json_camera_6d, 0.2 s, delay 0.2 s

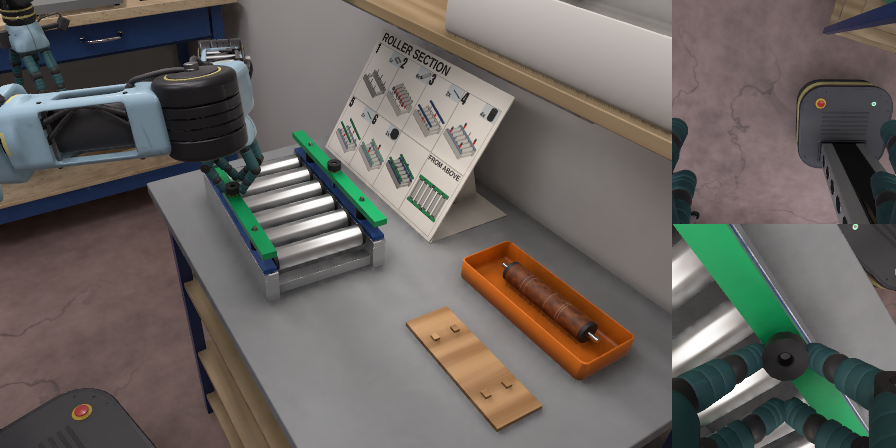R -179 -78 1049, 0 81 59, -99 -7 10, 18, tips 19 -16 131, 19 18 131, -19 5 127, -19 -5 126. L -613 -286 1215, 0 81 59, 71 42 -57, 112, tips 19 66 131, 19 -66 131, -19 -66 131, -19 66 131. Base. Camera 1482, 0 -81 -59
{"right": {"position": [-0.179, -0.078, 1.049], "rotation": [-0.120, 0.586, -0.801, -0.993, -0.073, 0.095], "gripper": 0.018, "thumb": [0.019, -0.016, 0.131], "index": [0.019, 0.018, 0.131], "middle": [-0.019, 0.005, 0.127], "ring": [-0.019, -0.005, 0.126]}, "left": {"position": [-0.613, -0.286, 1.215], "rotation": [0.706, -0.416, 0.573, 0.708, 0.419, -0.568], "gripper": 0.112, "thumb": [0.019, 0.066, 0.131], "index": [0.019, -0.066, 0.131], "middle": [-0.019, -0.066, 0.131], "ring": [-0.019, 0.066, 0.131]}, "base": [0.000, 0.000, 0.000]}

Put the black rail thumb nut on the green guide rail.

{"right": {"position": [-0.164, -0.070, 1.039], "rotation": [-0.953, 0.182, -0.243, -0.303, -0.566, 0.767], "gripper": 0.004, "thumb": [0.019, 0.004, 0.122], "index": [0.019, -0.015, 0.113], "middle": [-0.019, -0.012, 0.116], "ring": [-0.019, 0.012, 0.116]}, "left": {"position": [-0.613, -0.286, 1.215], "rotation": [0.706, -0.416, 0.573, 0.708, 0.419, -0.569], "gripper": 0.112, "thumb": [0.019, 0.066, 0.131], "index": [0.019, -0.066, 0.131], "middle": [-0.019, -0.066, 0.131], "ring": [-0.019, 0.066, 0.131]}, "base": [0.000, 0.000, 0.000]}
